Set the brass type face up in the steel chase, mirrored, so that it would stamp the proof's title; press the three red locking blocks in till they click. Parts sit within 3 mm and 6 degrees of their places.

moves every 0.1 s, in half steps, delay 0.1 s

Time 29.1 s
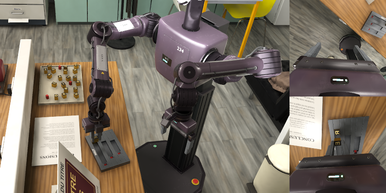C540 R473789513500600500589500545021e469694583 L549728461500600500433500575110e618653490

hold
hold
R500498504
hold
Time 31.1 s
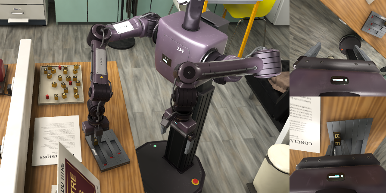C540 R472795514500600500589500545021e469698583 L549728461500600500433500575110e618653490

R499508506
R500504504
R500502504
hold
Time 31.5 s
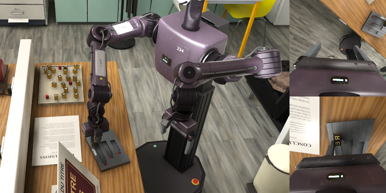C540 R472797514500600500589500545021e469698583 L549728461500600500433500575110e618653490

hold
R500500504500500500512
hold
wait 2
R502498502
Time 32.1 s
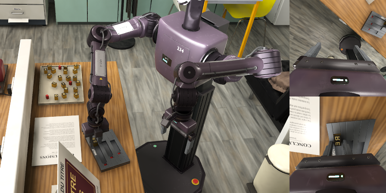C540 R472797514500600500589500545033e469699583 L549728461500600500433500575110e618653490

R502490502
R502482502
R499474506500502500500
R497466510500504500500
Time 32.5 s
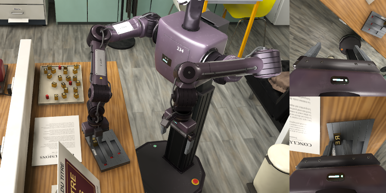C540 R472795514500600500589500545033e468697584 L549728461500600500433500575110e618653490

R483466524500516500500
R469472545500530500500
R450482569500544500500e465490558
R433492587500556500500e463480572
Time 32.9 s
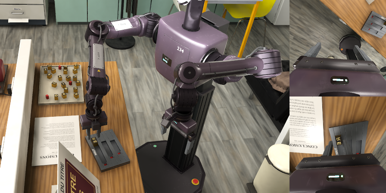C540 R468789519500600500594500533033e465695589 L549728461500600500433500575110e618653490

R426498596500564500500e464488582
R426498600500568500500e468500587
R426498600500568500500
R426498600500568500500
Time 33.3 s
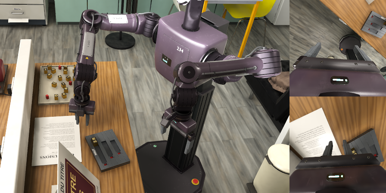C540 R453788539500600500599500486033e456692608 L549728461500600500433500575110e618654490

R426500600500568500500
R426500600500568500500e493510574
R424500600502568500500e499502572
R424500600500568500500
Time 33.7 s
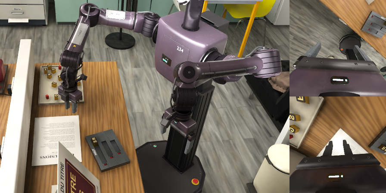C540 R434788563500600500574500433033e453694633 L549728461500600500433500575110e618654490

R426498598500566500500
R430498594502564500500
R442504578502554500500
R457508557500540500500
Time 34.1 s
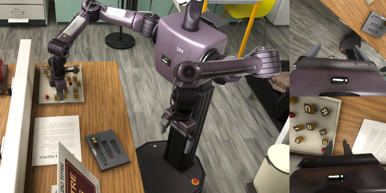C540 R419788582500600500538500408033e454696643 L549728461500600500433500575110e618654490

R476508533500524502500
R492508515500510502500e500498498
R500506504
R502502500
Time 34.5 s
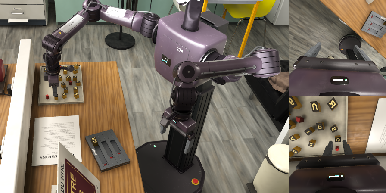C540 R412791591500600500518500402033e455697647 L548728461500600500433500575110e618654490

R502500500
hold
hold
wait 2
R504498498
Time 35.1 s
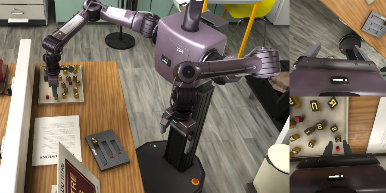C540 R412791591500600500518500402033e455698647 L548728461500600500433500575110e618654490

hold
R504498498
hold
hold
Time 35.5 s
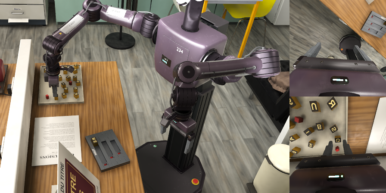C540 R413791590500600500518500402033e455698647 L549728461500600500433500575110e618654490

R502506500
R502516500
R502520500
R502520500
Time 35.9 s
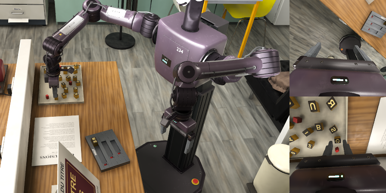C540 R413793590500600500518500402033e455699646 L549728461500600500433500575110e618654490

R502516500
R502510502
R502504502
hold
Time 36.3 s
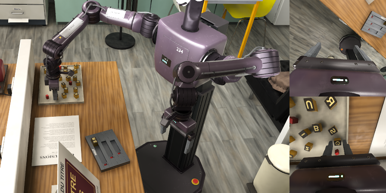C540 R413797590500600500518500402033e454700645 L548728461500600500433500575110e618654490

hold
R502498500500500500467
hold
hold
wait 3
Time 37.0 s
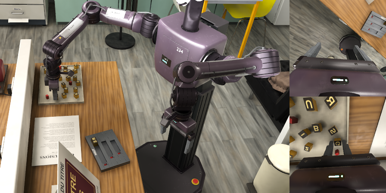C540 R413797590500600500518500402022e454700645 L548728461500600500433500575110e618654490

hold
R502490500
R502480500
R502468500
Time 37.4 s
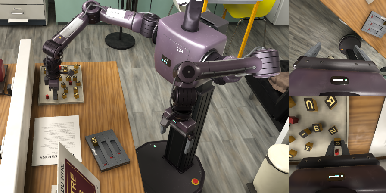C540 R413796590500600500518500402021e454700645 L548728461500600500433500575110e618654490

R504460498500498500500
R511460489500492500500
R521470478502484500500
R538482454502470500500
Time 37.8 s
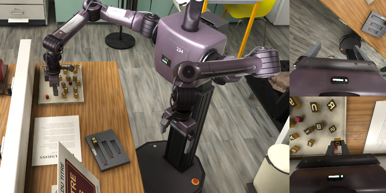C540 R414788588500600500523500403021e455697647 L549728461500600500433500575110e618654490

R557492430500454500500e493488457
R571496412500442500500e493486443
R576496402500436500500e494486431
R578498403500436500500
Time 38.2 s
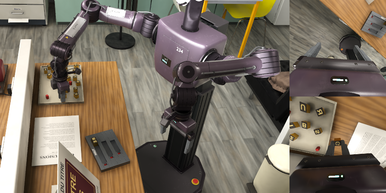C540 R426787572500600500557500418021e454695639 L548728461500600500433500575110e618654490

R580498401498436498500
R580498401498434498500
R578498403500434500500e514490403
R578498402500434500500e522488396
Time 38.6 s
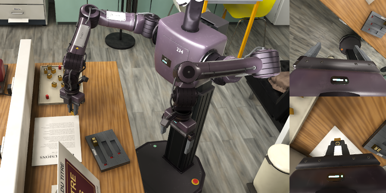C540 R446787547500600500592500461021e455692616 L549728461500600500433500575110e618654490

R578498401498434500500e530490397
R576498400498436500500
R576498404498436500500
R573498408498438500500
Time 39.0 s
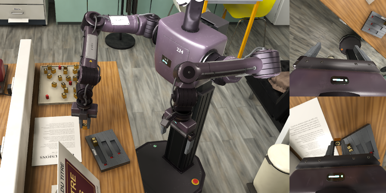C540 R461787527501600500600499504021e460691599 L549728461500600500433500575110e618654490

R566500417500444502500
R549504439500458502500
R533506464498474500500
R514506484498486500500
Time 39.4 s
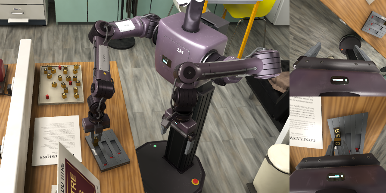C540 R474788510500600500591500542021e472692580 L549729461500600500433500575110e618654490

R504506498
R500504502
R500504502
hold
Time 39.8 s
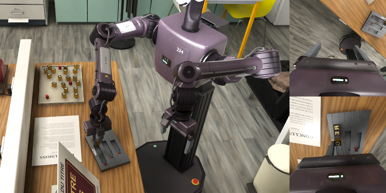C540 R475789509500600500590500545021e473693579 L549728461500600500433500575110e618654490

hold
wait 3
R500498504
R499498506
R499498508
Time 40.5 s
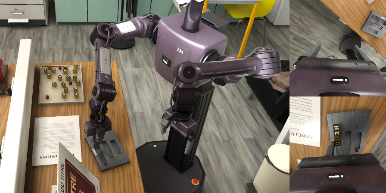C540 R475790509500600500590500544021e473693579 L549728461500600500433500575110e618654490

hold
R500498504
hold
hold
R500504502
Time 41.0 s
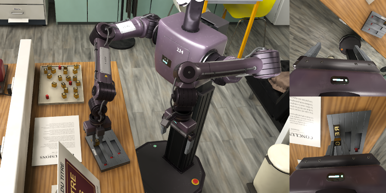C540 R474790509500600500590500544021e473693579 L549728461500600500433500575110e618654490

R500510502
R502514504
R501516506
R499516506e507508491
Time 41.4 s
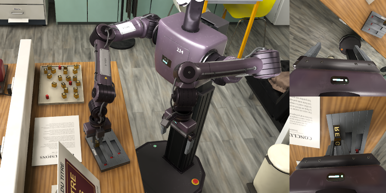C540 R474793509500600500590500544021e473695579 L549728461500600500433500575110e618654490

R497516506
R499514506
R499512506
R500508504
